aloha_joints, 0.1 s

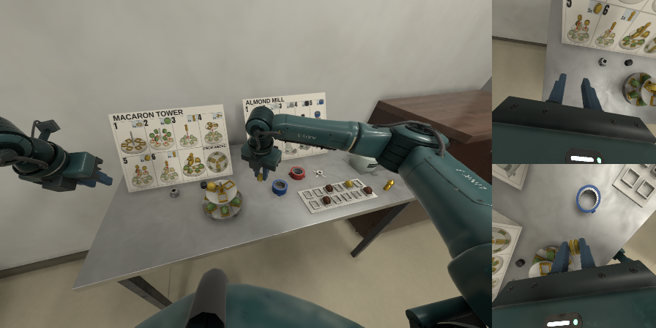R joints 86 31 -86 96 -104 94 105, 504 -132 126, 16 -11 -98, -65 -76 -2, 20. L joints 56 67 -42 119 -114 90 43, 477 316 195, 47 0 -88, 0 -100 0, 30. Torso joints 346. Base. Camera 114 -14 505, 76 -13 -63, -17 -99 0
[0.978, 1.164, -0.741, 2.081, -1.982, 1.562, 0.752, 0.27, 1.495, 0.543, -1.506, 1.676, -1.823, 1.632, 1.827, 0.18, 0.346, 0.000, 0.000, 0.000]

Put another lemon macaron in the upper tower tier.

[0.979, 1.165, -0.740, 2.081, -1.980, 1.564, 0.751, 0.27, 1.515, 0.375, -1.493, 1.519, -1.773, 1.669, 1.959, 0.17, 0.345, 0.000, 0.000, 0.000]
